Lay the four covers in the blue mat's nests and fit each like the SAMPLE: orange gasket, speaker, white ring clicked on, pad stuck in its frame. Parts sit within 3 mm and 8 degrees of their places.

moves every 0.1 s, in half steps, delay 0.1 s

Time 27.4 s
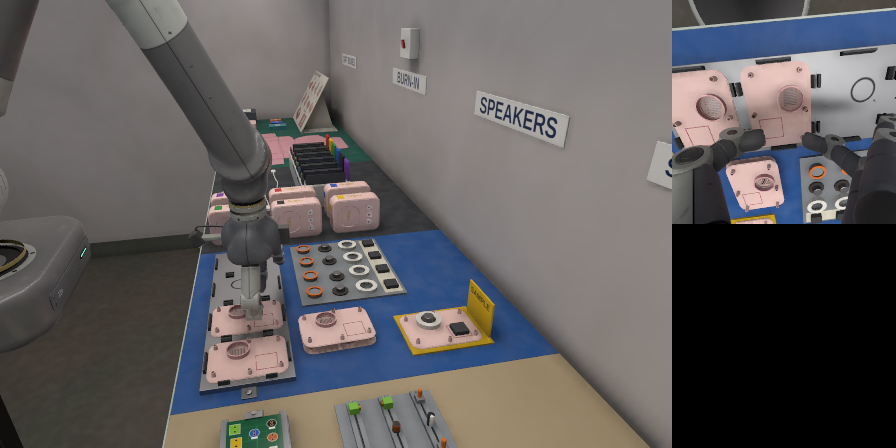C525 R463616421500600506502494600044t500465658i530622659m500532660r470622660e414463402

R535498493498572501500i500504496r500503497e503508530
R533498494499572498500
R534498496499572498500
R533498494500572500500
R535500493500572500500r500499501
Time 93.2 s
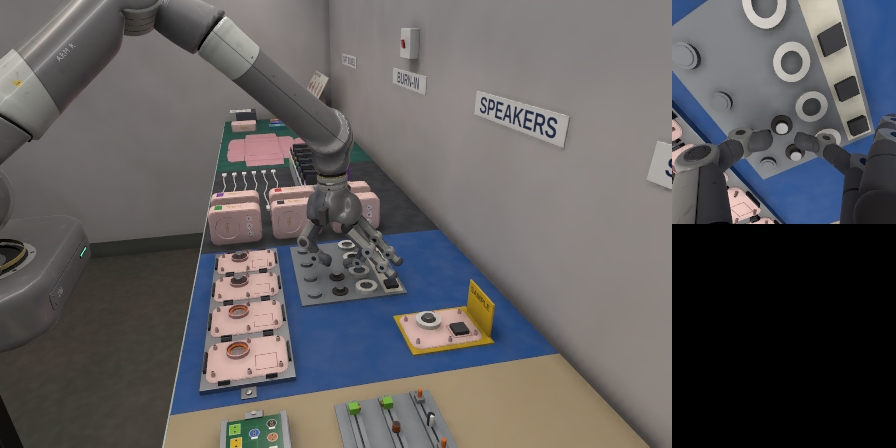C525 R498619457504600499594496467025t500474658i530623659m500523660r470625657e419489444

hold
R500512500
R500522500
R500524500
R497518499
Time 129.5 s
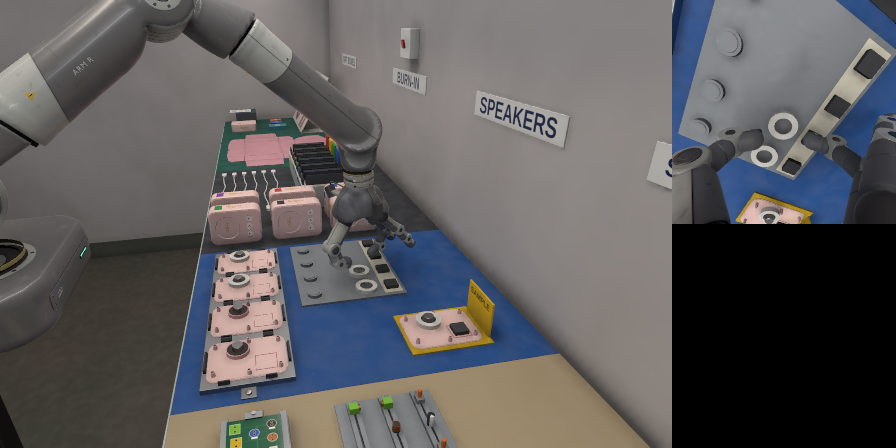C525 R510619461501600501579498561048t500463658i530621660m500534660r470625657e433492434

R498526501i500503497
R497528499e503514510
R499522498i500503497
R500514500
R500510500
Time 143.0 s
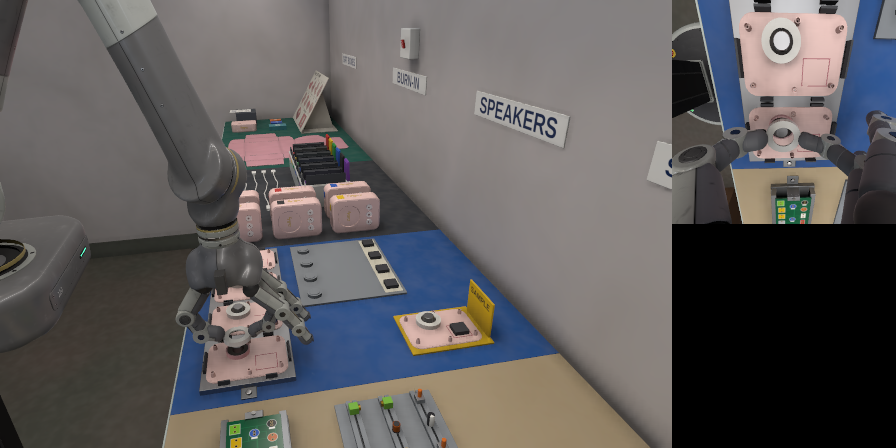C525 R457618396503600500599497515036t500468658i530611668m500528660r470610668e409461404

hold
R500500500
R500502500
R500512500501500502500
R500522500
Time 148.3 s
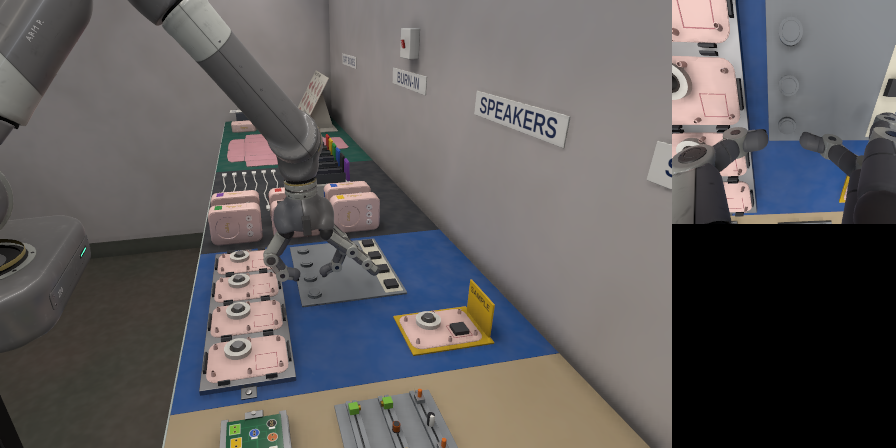C525 R488616447505600500598495517038t500469658i530619662m500530660r470624657e416477433

R556500593503498496500
R556500593502498495500
R555500591502500495500
R556502593502500495500e516556543
R556502593502498495500e520562542
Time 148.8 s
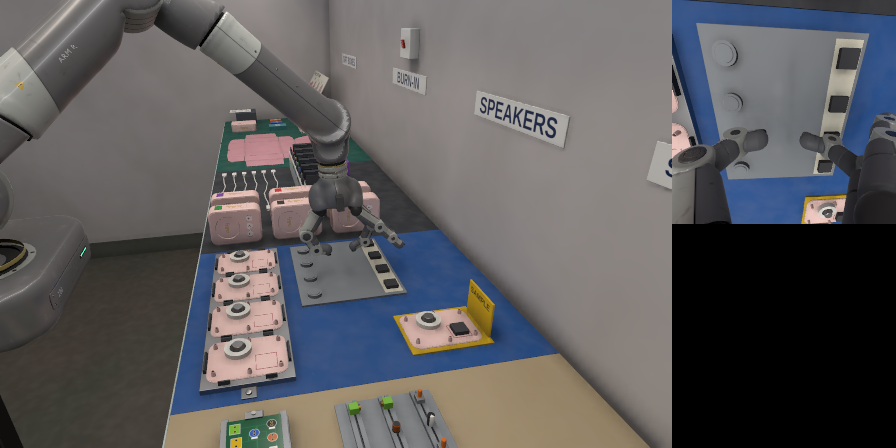C525 R504616473508600501598492518038t500469658i530619662m500530660r470624657e421492445

R556504593503498496500e525566534
R556504588503498496500
R545510571503500496500
R532514551503500496500
R517510527
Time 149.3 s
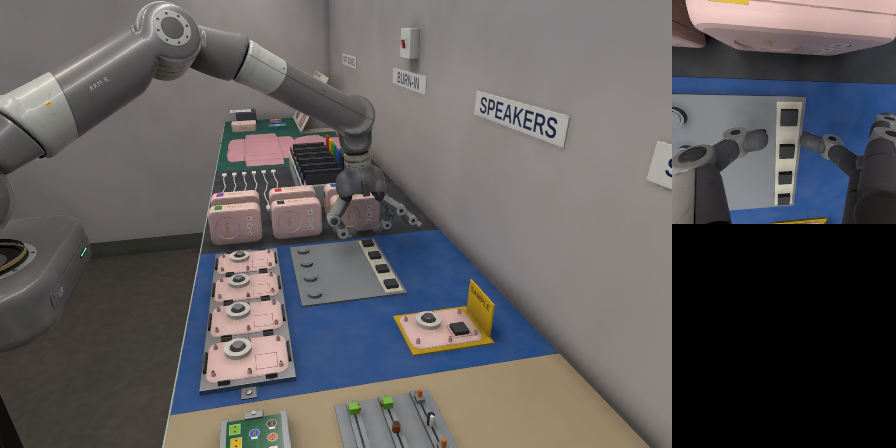C525 R516618493510600501598490519038t500469658i530619662m500530660r470624657e427507452

hold
hold
hold
R502512499t500504500i500506495m500496500
R500524500t500504499i500505496m500495498r500499501
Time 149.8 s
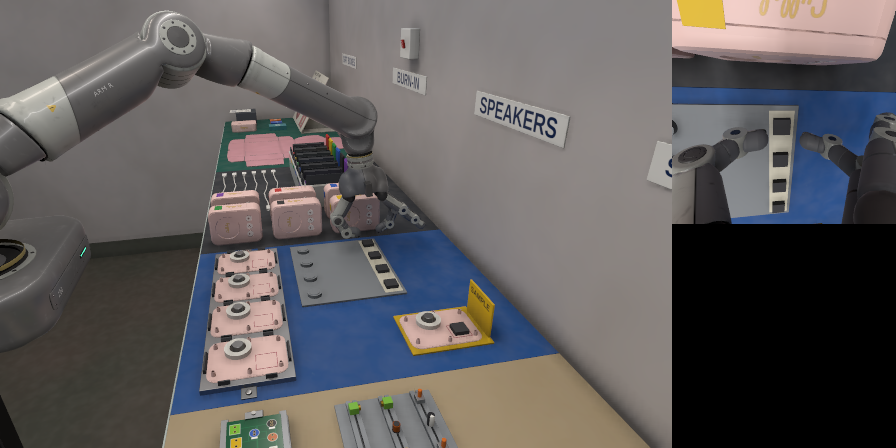C525 R517619495511599502598489519038t500469658i530619662m500530660r470624657e429511453

R499526498500498500500t500503500i500505495m500497500r500501500
R499520498t500503499i500502498m500495498r500499501
R499514498t500507497i500497502m500490496r500493506
R499508498t500500499i500501499m500497500r500499501
R500504500t500499501m500503502r500505496
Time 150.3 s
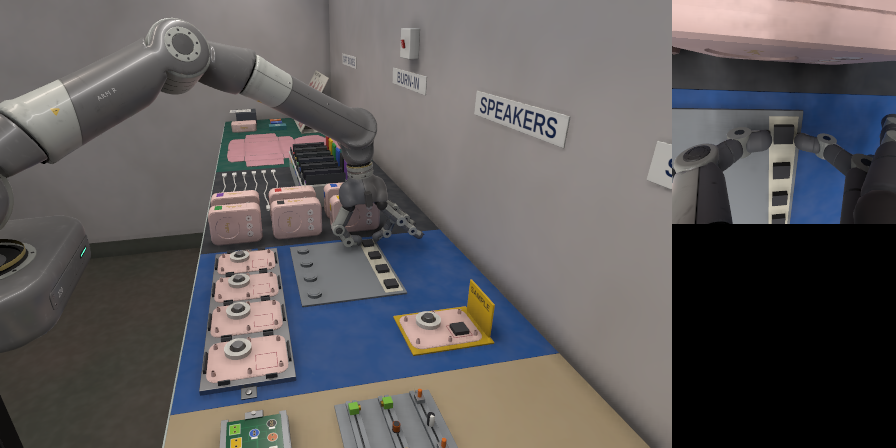C525 R517625495511599502597489520021t500475656i530622659m500520657r470618663e430514454

hold
Rm500506503r500504496
Ri500501499m500502501
Rt500505500m500496500
Rt500506500m500495500
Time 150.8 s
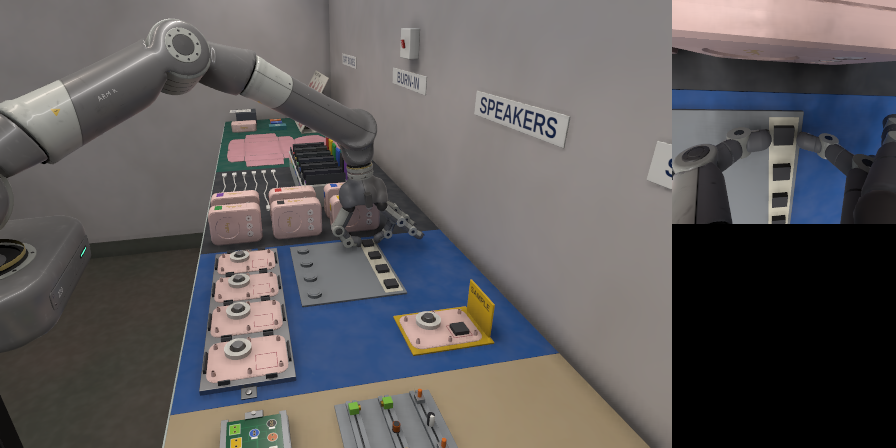C525 R517625495511599502597489520030t500473658i530624657m500526660r470622660e430514454

Rm500495500
Rt500504500m500495500
Rt500498500m500495500
Rt500499499i500499501m500498499r500504497
Rt500501498i500495504m500496497r500500499
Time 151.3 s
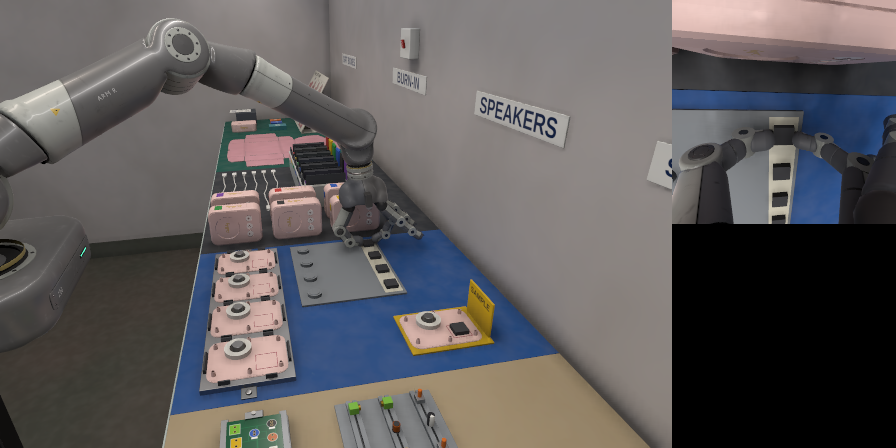C525 R517625495511599502597489520020t500476658i530624657m500520661r470621660e430514454

Ri500493506r500496503
Rt500503499i500492506m500495498r500492506
R499496498i500492506r500492506
R497492499i500492506r500492506
R497486499i500493505r500492505
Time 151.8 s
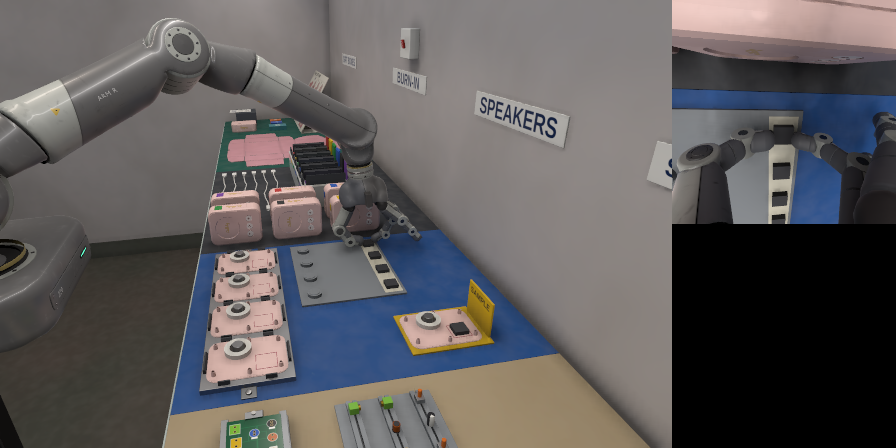C525 R517625495511599502597489520018t500477657i530614665m500519660r470613666e430513453

R495480498i500493505r500492505
R479476491i500492505r500493504
R457474482i500493504r500494503
R432478475
R415486468
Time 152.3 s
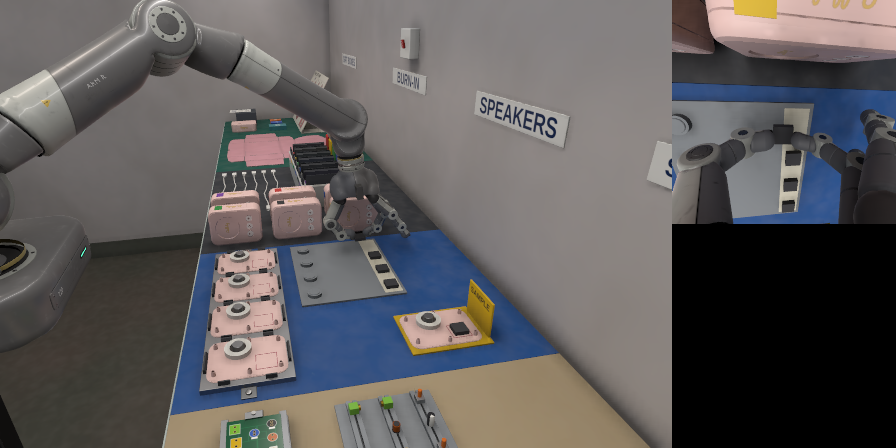C525 R510619493511599502597489520018t500477658i530604671m500519660r470604671e425506453

R409492465499500503500
R408494463e442442488
R408496463
R406498464
R409498465
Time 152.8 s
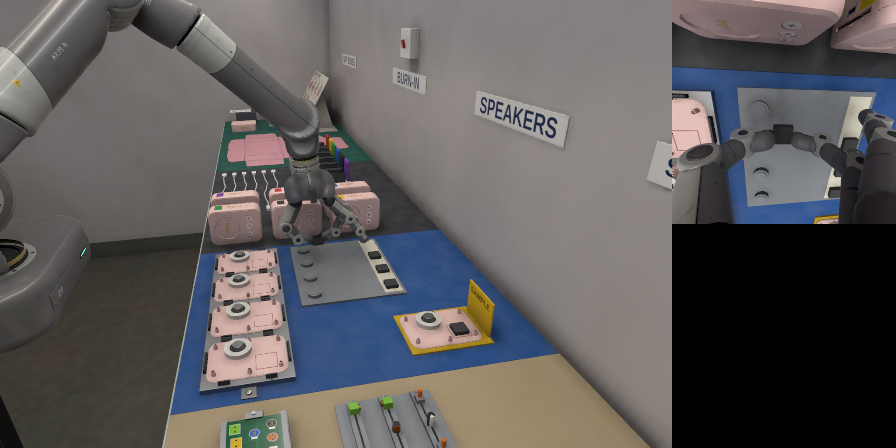C525 R484617483511599503597489520018t500477658i530603672m500519660r470602672e409487449

R410500462497500504500
R409500465
R411502465
R428506470
R449508480
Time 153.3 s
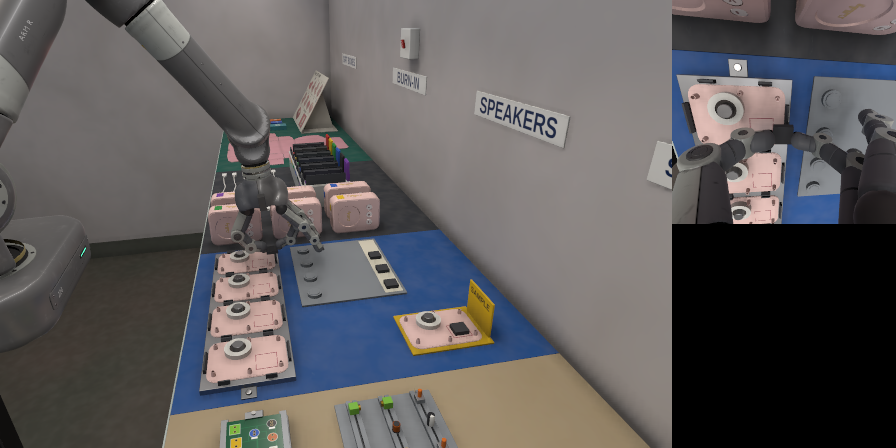C525 R459617473510600502598490520018t500477658i530603672m500519660r470602672e396475442

R475506491
R492502498499498503500
hold
hold
R500512500
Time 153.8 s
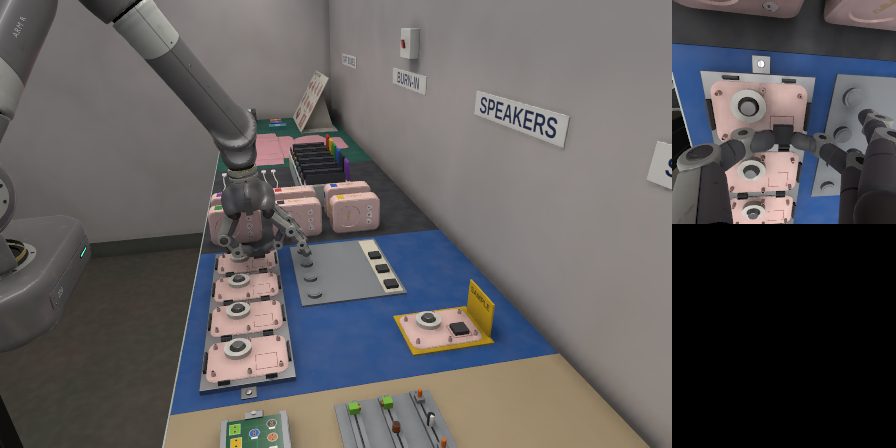C525 R454618471509600502597491520018t500477658i530603672m500519660r470602672e393473440

R500522500m500497499r500501500
R500522500t500502499i500501499r500502499
R500516500i500503499r500503499
R501512497i500504498r500503498
R502508499m500498499r500504498
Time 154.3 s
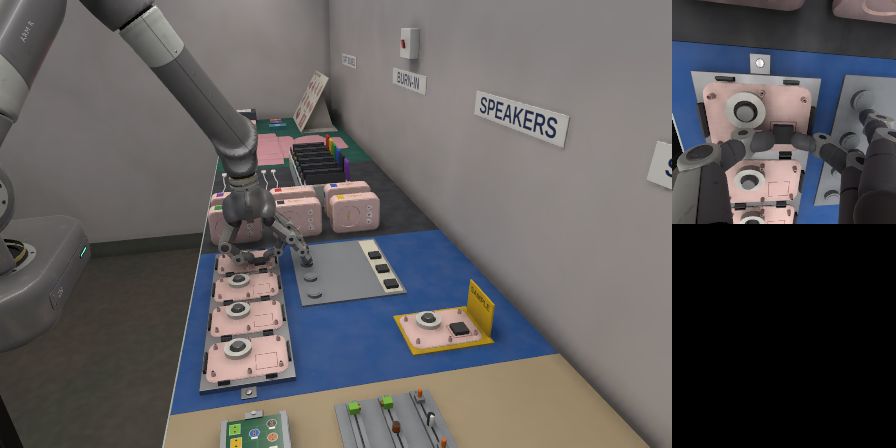C525 R454623471508600502597491521018t500477657i530605671m500519660r470605671e395475442

R500506500i500502499
Ri500502499r500503499
Ri500502499r500502499
hold
Rt500501500i500501499
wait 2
Rm500498500
Rt500501500m500499500
Rt500499500i500500501m500501500
Rt500497500m500503500
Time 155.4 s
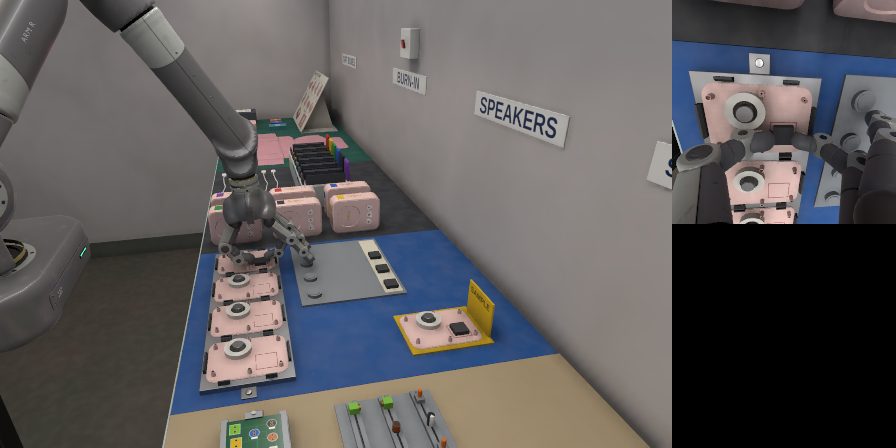C525 R454623471509600502597491520019t500477657i530610668m500519659r470610669e396476442

Rt500496500i500499501m500504500
Rt500496500i500499500m500504500
Ri500499500m500503500
Rt500497500
hold
Rt500497501
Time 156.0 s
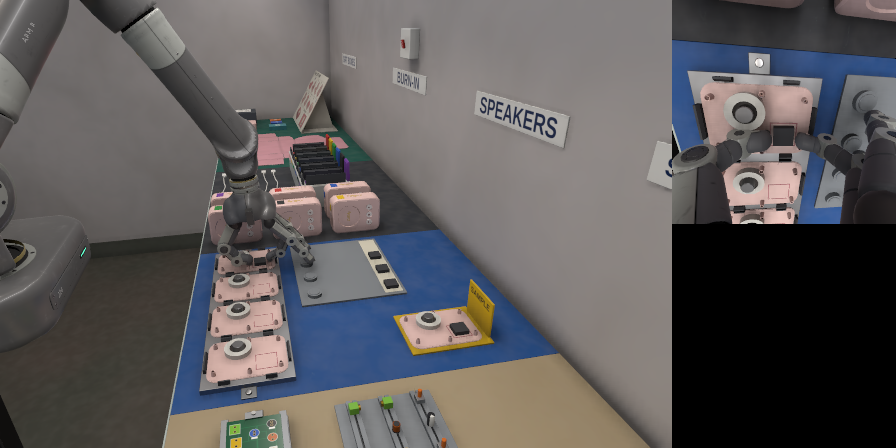C525 R454624471508600502597491521028t500473656i530609669m500524659r470610669e396476443

R502496499t500498501
R506480499
R522468502t500500501i500504497r500504497e490492494
R554468508t500501501i500510493m500501501r500509493
R584478512i500512491r500512491
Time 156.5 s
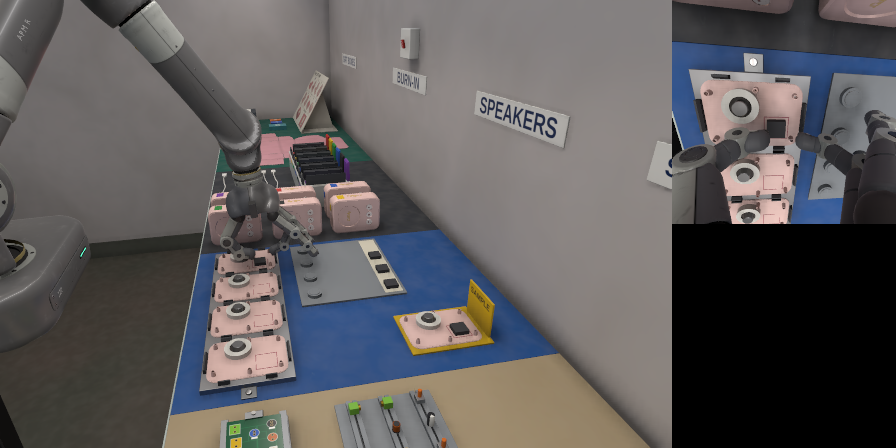C525 R458619471509600502597491521030t500471657i530611668m500524659r470611667e395475441

R603488511500502500500i500511492r500510492
R607494513500502500500t500501500i500507494r500507494
R608496515r500504497
R608498515i500502498r500503498
R607500513
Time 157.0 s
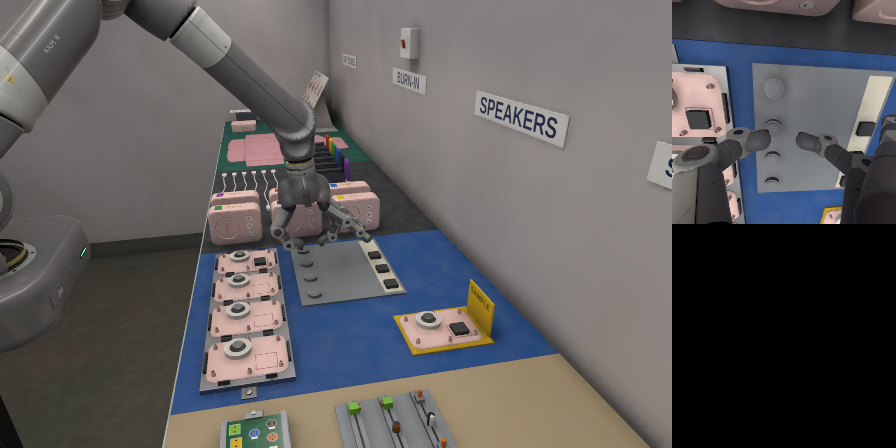C525 R487616475508600501598492520030t500472658i530623658m500525660r470624657e409483445

R607500513i500501499
R608502515e562562510
R600506513502502499500
R578512511
R554514508
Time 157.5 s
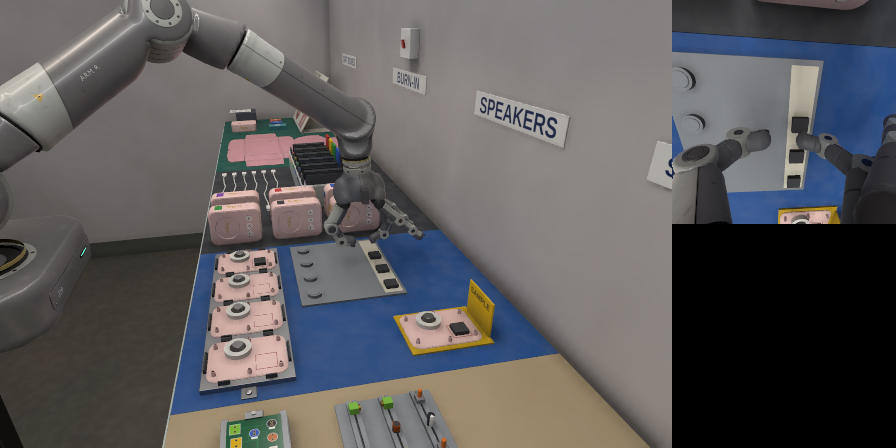C525 R517618479507600501598493519029t500472658i530624657m500525660r470625657e430503447

R527508504
R507502501501500497500
hold
hold
R498512501
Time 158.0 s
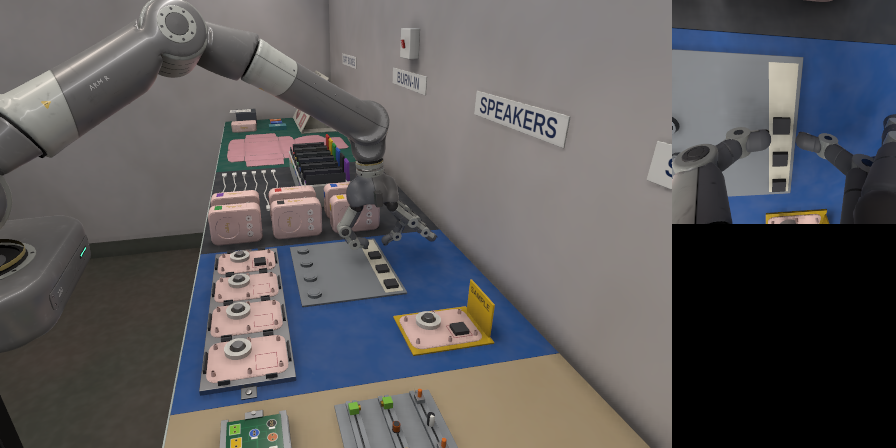C525 R520619479508600502598492519029t500472658i530624657m500525660r470625657e432506447

R498524501
R497528499
R499520498500498500500
R500512500
R500508500
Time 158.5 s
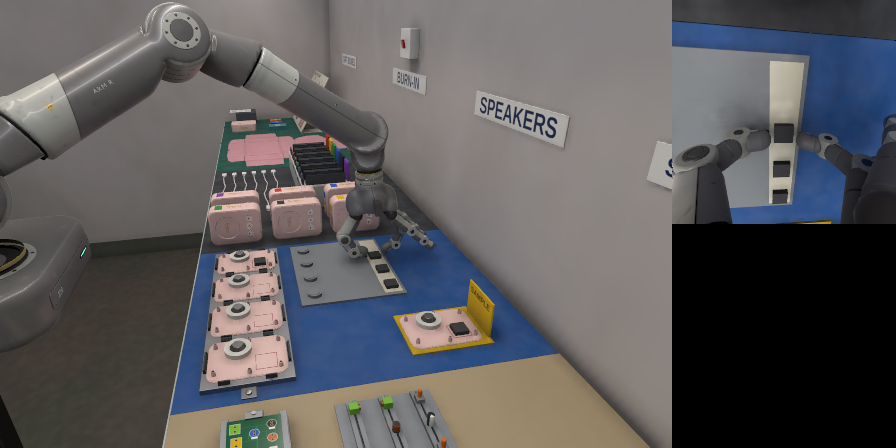C525 R520624479508600501598492520029t500472658i530624657m500525660r470625657e433508448

R498506501
hold
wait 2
Rt500505500m500495500
hold
Rt500505500m500495500
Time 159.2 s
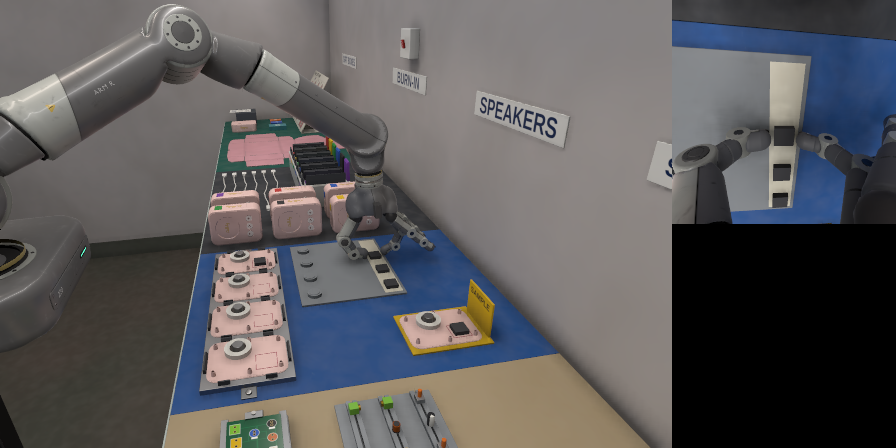C525 R520625480508600501598492520028t500473658i530624657m500524660r470625657e433509448

Rt500504500m500495500
Rm500500499
Rt500498500m500498499
Rt500500499i500496503m500496498r500498502
Ri500493506m500495498r500494505
R500498500t500502499i500493506m500495498r500491507
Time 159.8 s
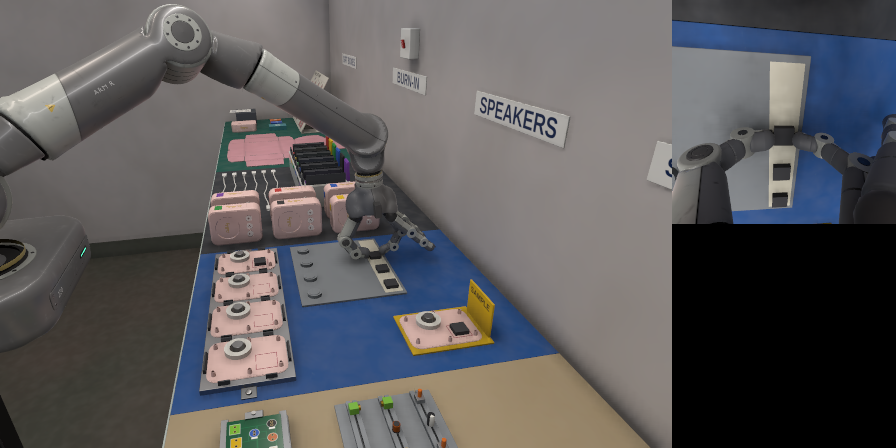C525 R520625480508600502598492520020t500476658i530623658m500520660r470624658e433509448

R499496498i500492506r500492507
R499490498i500492506m500496499r500492506
R496482497t500502499i500492506m500496499r500492506
R485476492i500492505r500494504
R466472479t500503499i500492505m500496499r500496503
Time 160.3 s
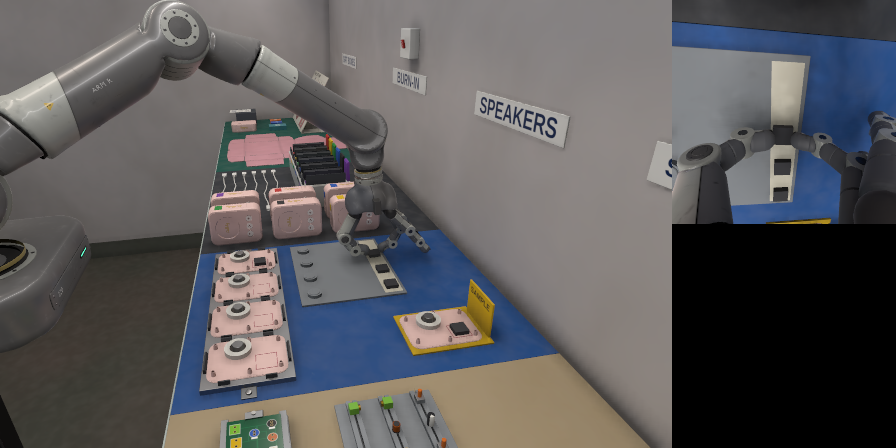C525 R518622479508600502598492520018t500477658i530610668m500518660r470611668e432505447

R444476466r500497502
R425482456i500495503
R415490450m500495498r500499500
R413494447e449440482
R413496447r500499500e451446481
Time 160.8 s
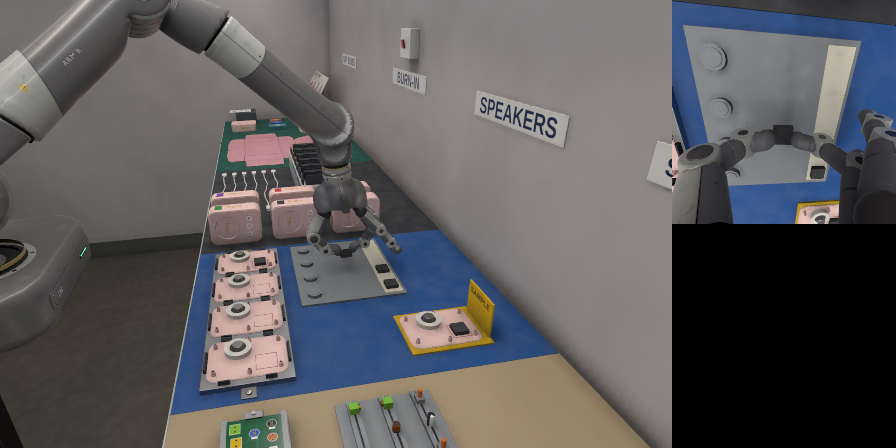C525 R498618467509600502598491520018t500477658i530603672m500518660r470608670e419487442

R411496448499502503500r500496502e455450474
R411498448
R412500449497500504500
R412500449
R414502448
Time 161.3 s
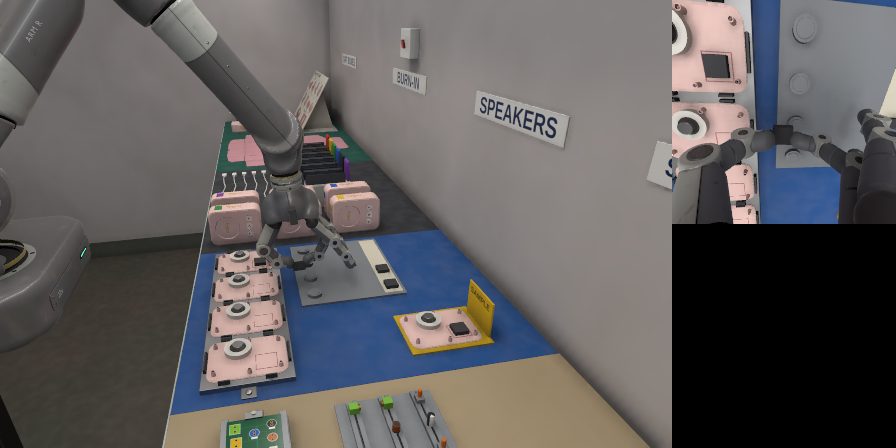C525 R473617453508600502598492519018t500477658i530603672m500518660r470604672e406473433

R423504453
R440506464
R462508479
R485504492
hold
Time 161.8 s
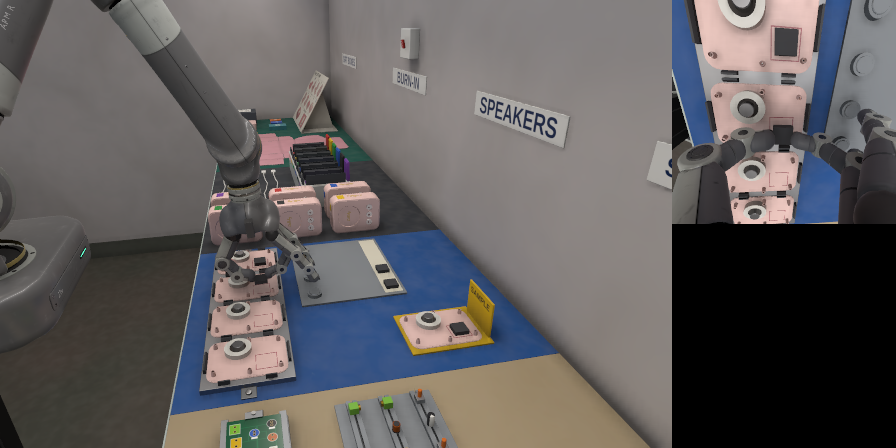C525 R459618444508600501598492519018t500477658i530603672m500518660r470604672e401468428

hold
R501512497
R501522497i500502499m500496498
R502522499i500503498r500502499
R502516499t500502499i500504498
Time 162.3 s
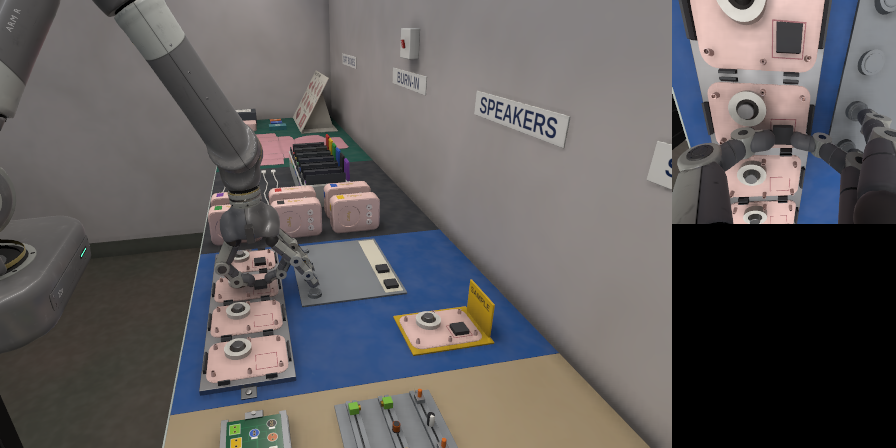C525 R459622444507600501598493519018t500477658i530603672m500518660r470604672e403469429

R500512500502500499500r500503498
R500508500i500503498r500503498
Rr500503498
R500506500i500502498m500496499
Rr500502499
Ri500502499
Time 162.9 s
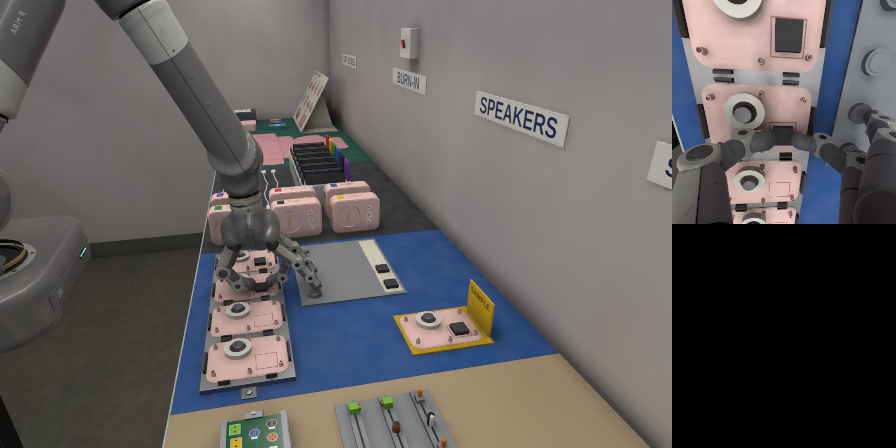C525 R459623444507600502598492519019t500477657i530608669m500519660r470608669e405470430

Rt500502500m500497500
Rt500501500i500500501m500499500r500499500
Rt500499500i500498501m500501500r500499501
Rt500497500m500502500
Rt500496500m500504500
Rt500495500m500505500r500499500
Rm500504500r500501499
Rt500496500m500502500r500501499
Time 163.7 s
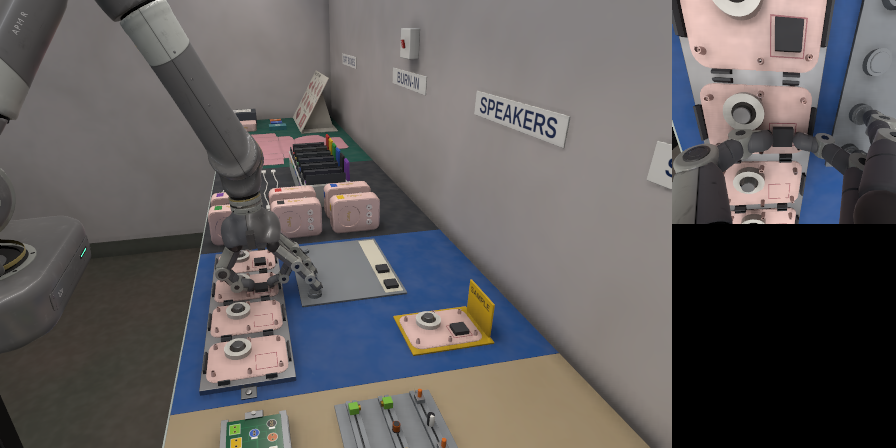C525 R459624444508600502598492519026t500473657i530608669m500523659r470608669e405470430

Rr500499500
Rt500497501
R500498500
R505482502
R516468505t500500501
R546468514498500501500t500502500i500508495m500501500r500508495
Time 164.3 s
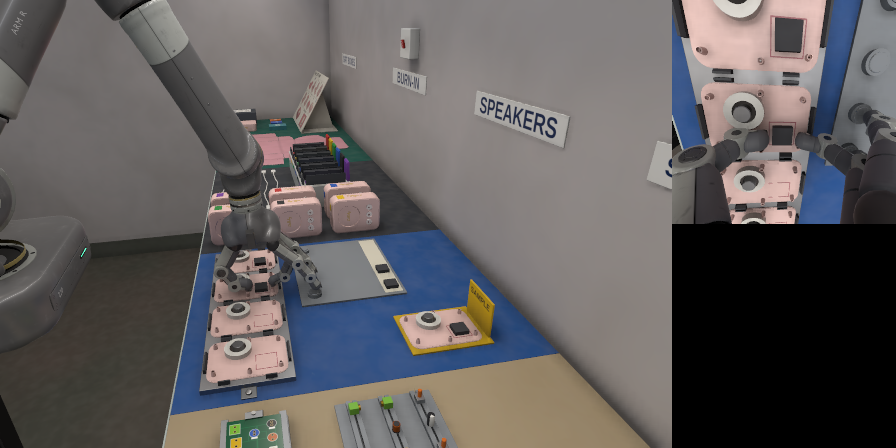C525 R460622444507600502598492519031t500470657i530608669m500524659r470607669e404470429

R578476524499500503500i500511492r500513492e521520523
R597486530499500503500t500502500i500512491m500501501r500514491
R604492533499500503500i500510492r500509493
R605496532499500503500r500504496
R604500533500500504500i500504497r500504496
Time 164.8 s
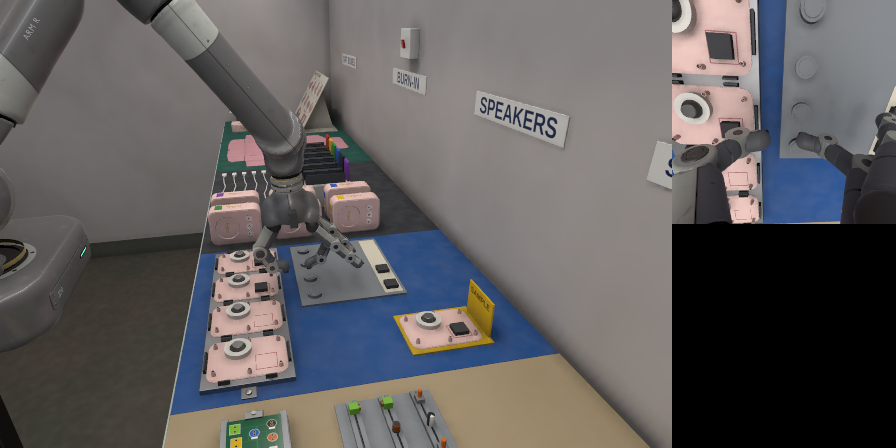C525 R484616452505600501598495519030t500472658i530621660m500525660r470621661e415479436

R604500533i500502498r500503497
R605500532501500502500r500503497
R605500531501502502500i500501499r500503497
R600504531501502502500r500503497
R582510527r500503497
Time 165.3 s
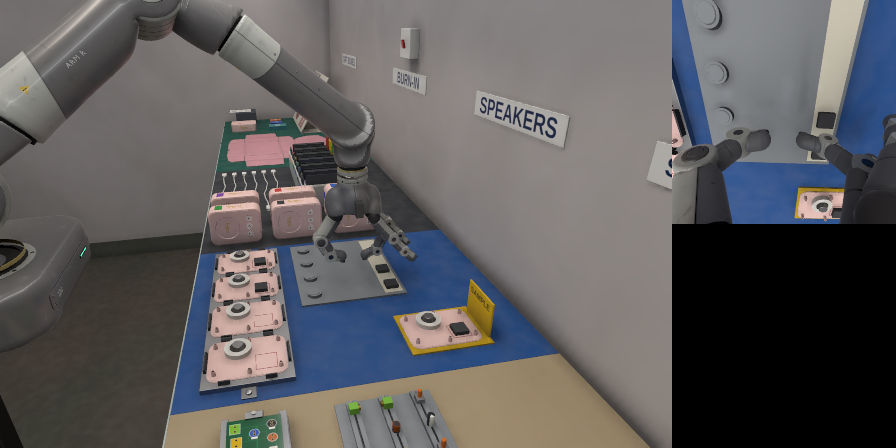C525 R510616460501600500598499519030t500472658i530624657m500525660r470618663e429493439

R558516519500500500500r500503497
R531510511r500503497
Rr500505496
hold
hold
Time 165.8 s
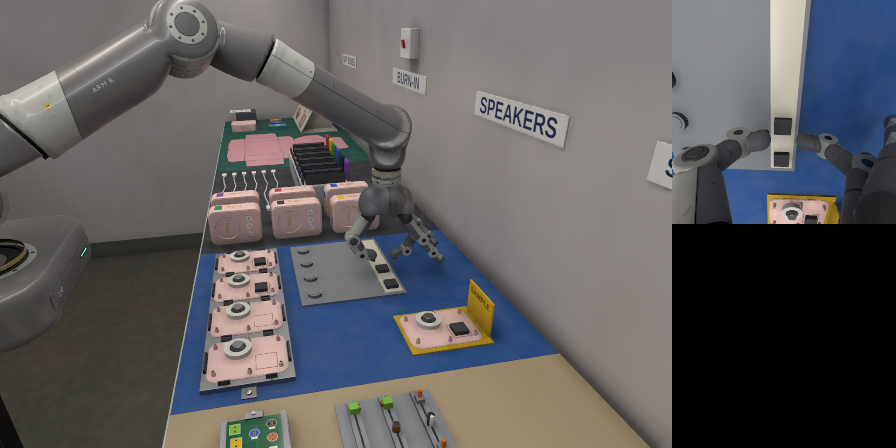C525 R523619464499600499598501518030t500472658i530625656m500525660r470617664e439505440

R500514500r500505496e498506505
R500526500502498499500r500504496e502514508
R497526499
R497520499r500504497
R498514501500500500500r500505496
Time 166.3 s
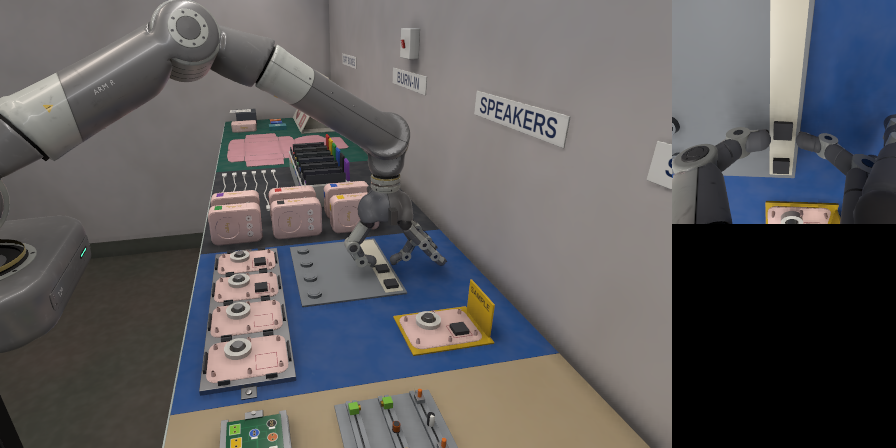C525 R523624464500600500598500519030t500472658i530625657m500525660r470621660e439508441

R500510500r500504496
Rr500501499
Rr500500499
Rr500503497
hold
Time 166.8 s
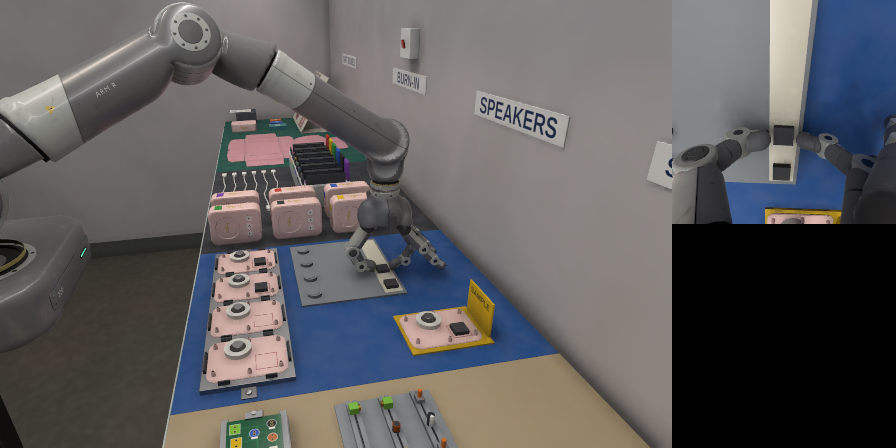C525 R523625464500600500598500519030t500472658i530625657m500525660r470622659e440508441

Rt500504500m500496500r500503497
Rt500505500m500495500
Rm500495500
Rt500504500m500495500
Rm500499500
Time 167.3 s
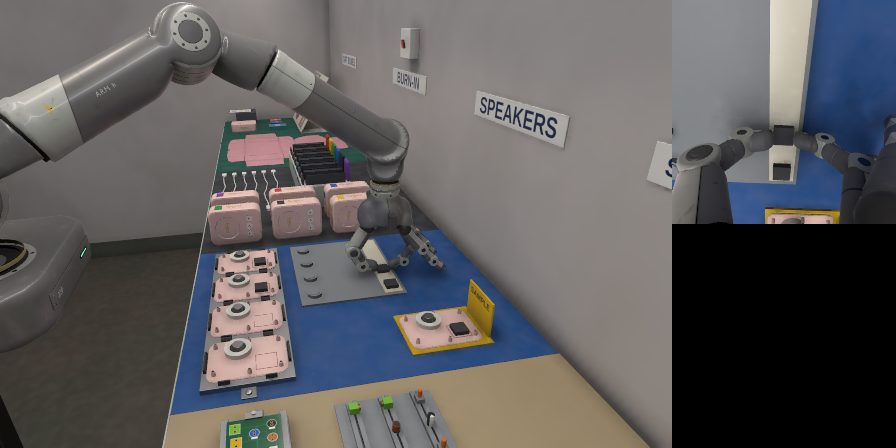C525 R523625464500600500598500519020t500477658i530625657m500520661r470620661e440508441

R500500500t500503500
Rt500499499i500499501m500497498
Rt500500499i500496504m500494497r500500499
Ri500493506r500497502
R500496500t500502499i500492506r500496504
R497492499i500492506m500496499r500497502
R496484497i500492506m500496499
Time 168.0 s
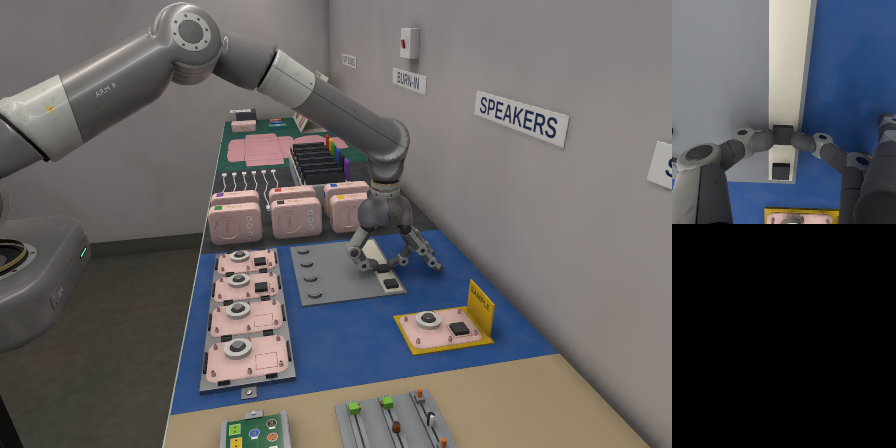C525 R523625464500600500598500519019t500476657i530619662m500518659r470614666e440508441

R492476493i500493505r500497502
R473474478t500503499i500492505m500495499r500494504
R453476462i500492505
R433480447i500493504m500495498
R422488438i500495503r500497502
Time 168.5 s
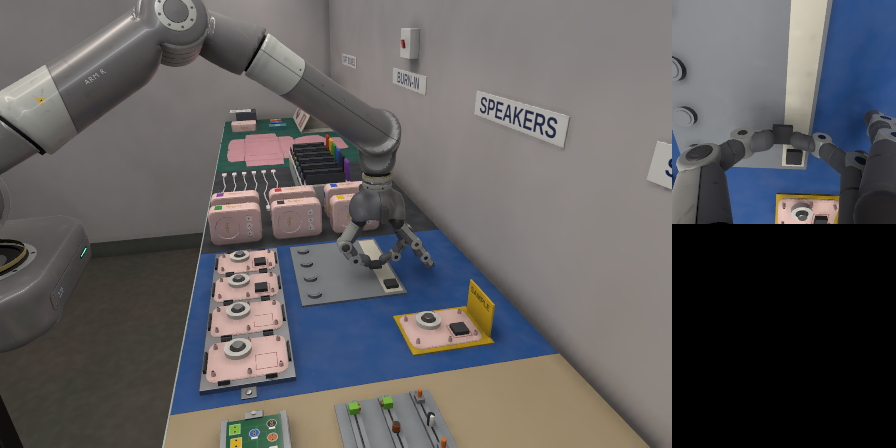C525 R515619458500600500598500519018t500476658i530607670m500518660r470609669e432495438

R417492433
R417494433
R417498433
R417498433e461452473
R417498433
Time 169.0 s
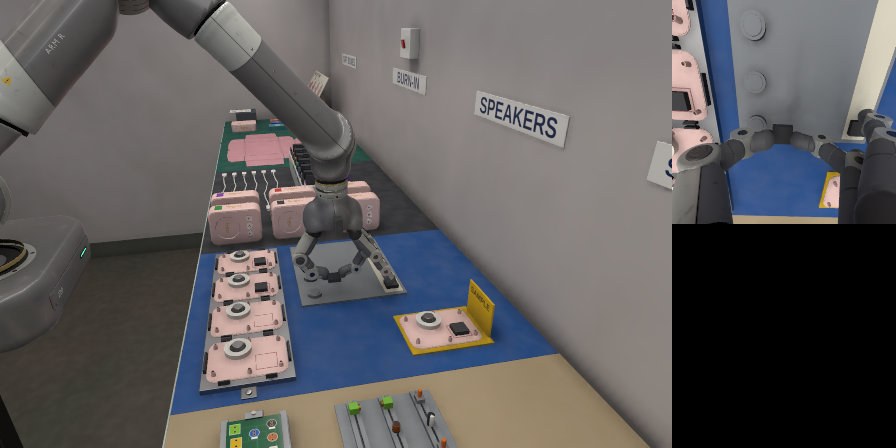C525 R492617439501600501598499519018t500476658i530603672m500518660r470606671e420478429

R417500433
R417502433
R421502436
R433504447
R452508460
